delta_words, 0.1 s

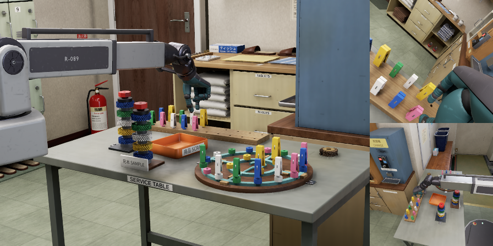R 19 440 2001, 1 100 0, 55 0 83, 8, tips 15 29 122, 15 66 122, 6 36 87, -9 31 78, -18 32 70. Base. Camera 542, -1 24 97, 100 3 0

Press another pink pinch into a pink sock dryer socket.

R right 0 close 1t500500499i500500500m500500500r500500499l500500501 B500500500
